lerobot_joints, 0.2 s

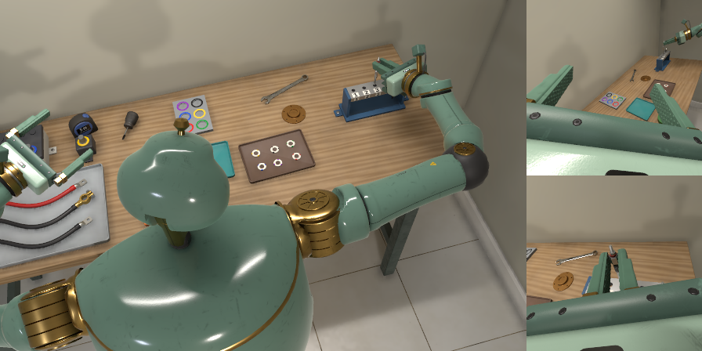R joints 73 93 -84 77 -4 32 -106, 530 -624 179, 93 19 -31, 20 -98 1, 12. L joints 36 51 4 140 -109 62 -38, 424 163 379, 55 -83 -7, -78 -48 -40, 110. Torso joints 307. Base. Camera -338 -39 1186, 54 -14 -83, -34 -94 -6
{"right_j1.pos": 72.7, "right_j2.pos": 93.4, "right_j3.pos": -84.3, "right_j4.pos": 77.1, "right_j5.pos": -4.1, "right_j6.pos": 31.8, "right_j7.pos": -105.9, "right_grip.pos": 11, "left_j1.pos": 36.0, "left_j2.pos": 50.8, "left_j3.pos": 3.6, "left_j4.pos": 140.1, "left_j5.pos": -108.8, "left_j6.pos": 62.2, "left_j7.pos": -37.7, "left_grip.pos": 100, "t1.pos": 307.3, "forward.pos": 0.0, "left.pos": 0.0, "turn_left.pos": 0.0}

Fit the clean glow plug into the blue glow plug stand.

{"right_j1.pos": 72.2, "right_j2.pos": 92.2, "right_j3.pos": -85.8, "right_j4.pos": 75.6, "right_j5.pos": -0.3, "right_j6.pos": 32.2, "right_j7.pos": -110.0, "right_grip.pos": 0, "left_j1.pos": 36.0, "left_j2.pos": 50.8, "left_j3.pos": 3.6, "left_j4.pos": 140.1, "left_j5.pos": -108.8, "left_j6.pos": 62.2, "left_j7.pos": -37.7, "left_grip.pos": 100, "t1.pos": 307.4, "forward.pos": 0.0, "left.pos": 0.0, "turn_left.pos": 0.0}
